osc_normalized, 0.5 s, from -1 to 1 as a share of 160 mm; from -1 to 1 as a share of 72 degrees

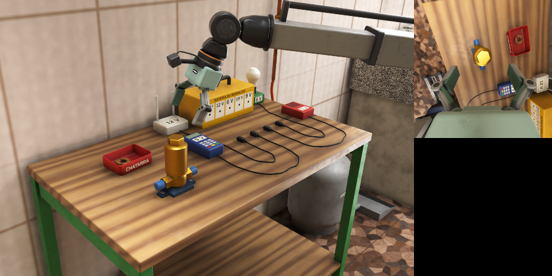R 698 749 211, 22 35 -91, 97 -20 15, 96. Camera -34 1407 602, 64 -64 -42, -70 -71 2

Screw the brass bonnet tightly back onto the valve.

[-0.081, -0.089, 0.163, 0.196, -0.068, -0.063, -1.00]
